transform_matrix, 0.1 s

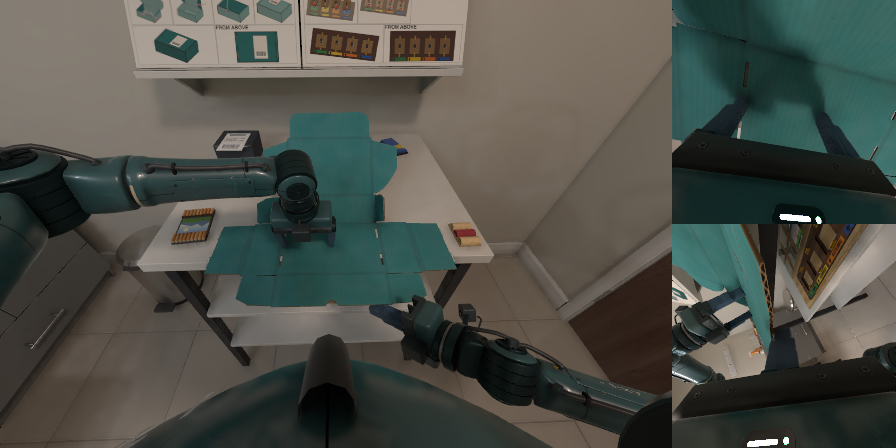R 332 -86 -14, 62 69 -38, -25 -28 -93, 0. L 480 53 17, 22 0 -98, 0 -100 0, 96. Base. Head -1 44. Camera 110 -2 432, 72 -2 -70, -2 -100 0
right matrix: 0.747 -0.248 0.617 0.332 -0.665 -0.284 0.690 -0.086 0.004 -0.926 -0.377 -0.014; gripper: 0.000
left matrix: 0.975 0.002 0.221 0.480 0.002 -1.000 -0.001 0.053 0.221 0.002 -0.975 0.017; gripper: 0.096
base: 0.000 0.000 0.000
head: -0.024 0.774

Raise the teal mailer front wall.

right matrix: 0.770 -0.254 0.586 0.344 -0.638 -0.324 0.698 -0.088 0.013 -0.911 -0.412 0.013
left matrix: 0.977 0.003 0.214 0.480 0.002 -1.000 0.002 0.054 0.214 -0.001 -0.977 0.007
